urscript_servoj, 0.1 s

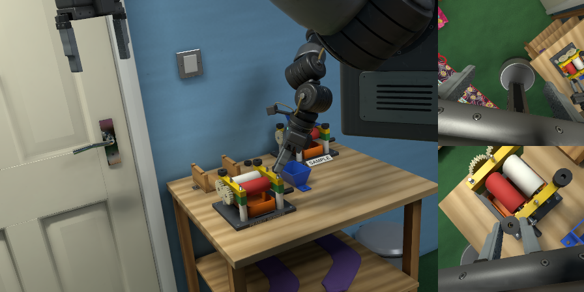R joints 80 40 -123 129 -38 -54 -47, 421 -201 141, 44 20 -88, 41 -91 0, 28. L joints 136 19 -129 88 -71 44 152, 555 225 518, 0 0 -100, 0 -100 0, 110. Torso joints 881. Base. Camera -55 778 611, 53 -78 -34, -84 -52 -12
servoj([1.3899, 0.6961, -2.1483, 2.2577, -0.6695, -0.9370, -0.8163]) # right
rq_move(191) # right
servoj([2.3733, 0.3251, -2.2511, 1.5380, -1.2383, 0.7614, 2.6478]) # left
rq_move(0) # left
set_torso([0.881])
set_base([0.000, 0.000, 0.0000])

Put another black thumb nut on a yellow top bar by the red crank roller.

servoj([1.3862, 0.6986, -2.1475, 2.2551, -0.6646, -0.9370, -0.8231]) # right
rq_move(212) # right
servoj([2.3735, 0.3240, -2.2507, 1.5380, -1.2385, 0.7616, 2.6486]) # left
set_base([0.000, 0.000, -0.0001])
